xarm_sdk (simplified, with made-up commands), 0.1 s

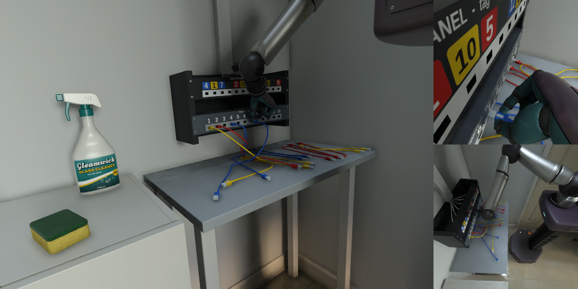R 609 -18 938, 50 0 -87, 0 -100 0, 2, tips 15 35 124, 16 58 126, 7 45 63, -10 43 56, -22 42 51. Base. Camera -43 588 1031, 82 -53 -20, -56 -83 -8
arm.set_servo_cartesian([608.6, -17.6, 938.0, 179.9, -29.7, 0.1])
arm.set_gripper_position(14)
arm.move_thumb(15.3, 35.0, 124.2)
arm.move_index(15.7, 58.4, 126.1)
arm.move_middle(6.7, 44.7, 62.8)
arm.move_ring(-10.0, 43.4, 55.6)
arm.move_little(-21.8, 41.6, 51.1)
base.move(0.0, 0.0, 0.0)

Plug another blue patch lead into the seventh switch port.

arm.set_servo_cartesian([609.2, -17.5, 938.2, 179.9, -29.8, 0.0])
arm.set_gripper_position(3)
arm.move_thumb(16.4, 47.4, 120.0)
arm.move_index(17.7, 46.0, 122.0)
arm.move_middle(6.6, 44.7, 63.1)
arm.move_ring(-10.1, 43.7, 55.4)
arm.move_little(-21.5, 41.6, 51.1)
base.move(0.1, 0.0, 0.0)
